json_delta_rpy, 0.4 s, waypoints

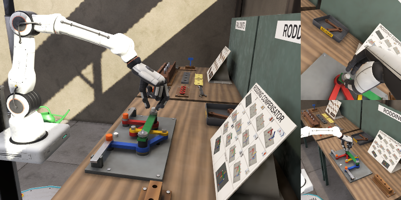R 660 38 978, 0 0 -100, 100 -3 0, 25, tips 21 43 177, 34 90 178, 9 90 178, -14 59 85, -31 57 77. Base. Camera 794 -997 1341, -13 94 -31, 99 14 2

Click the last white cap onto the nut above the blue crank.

{"arm": {"position": {"x": -45.1, "y": -36.9, "z": 20.0}, "rotation": {"roll": 0.0, "pitch": 0.0, "yaw": -0.5}, "grip": 0.23, "thumb": {"thumb_x": 0.1, "thumb_y": -3.6, "thumb_z": 0.0}, "index": {"index_x": 0.0, "index_y": 3.2, "index_z": 0.1}, "middle": {"middle_x": 0.0, "middle_y": 3.3, "middle_z": 0.1}, "ring": {"ring_x": -1.0, "ring_y": 1.0, "ring_z": 5.0}, "little": {"little_x": 0.5, "little_y": -1.1, "little_z": 5.6}}, "base": {"forward": 0.0, "left": 0.1, "turn_left": 0.0}}
